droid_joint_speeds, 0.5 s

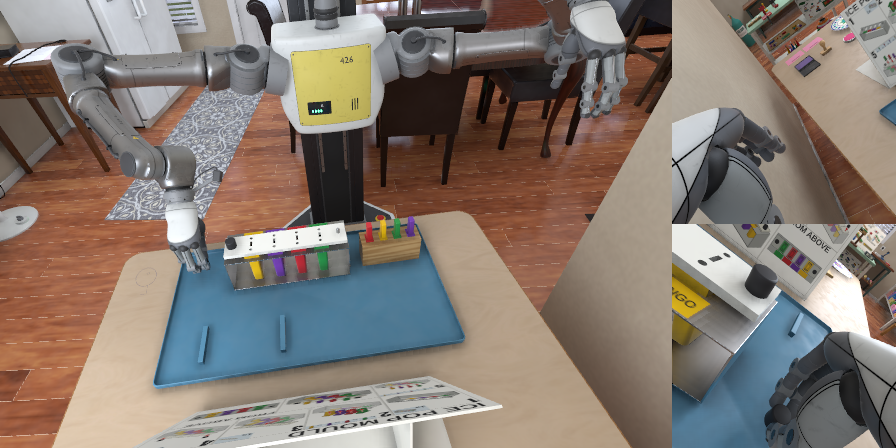R joints 67 94 -79 118 -118 45 -125, 533 -373 770, 0 0 -100, 100 1 0, 12, tips 17 37 133, 25 67 135, 6 65 134, -11 44 67. L joints 52 85 -7 122 86 -99 47, 540 404 1086, 0 0 -100, -100 0 0, 104, tips 9 10 133, 25 -112 135, 7 -113 135, -11 -113 131. Torso joints 541. Base. Camera 1146 -93 1403, -73 5 -68, 12 99 -6

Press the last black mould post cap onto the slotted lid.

[0.30, 0.07, 0.22, 0.03, 0.45, 0.38, -0.21, 1.00, -0.003, 0.001, 0.002, 0.000, 0.000, 0.000, 0.000, 0.000, 0.000, 0.000, 0.004, -0.010, 0.00, 0.00, -0.01, 0.00, 0.00, 0.00, 0.00, 0.00, 0.000, 0.000, 0.000, 0.000, 0.000, 0.000, 0.000, 0.000, 0.000, 0.000, 0.000, 0.000, 0.000, 0.000, 0.000, 0.000]
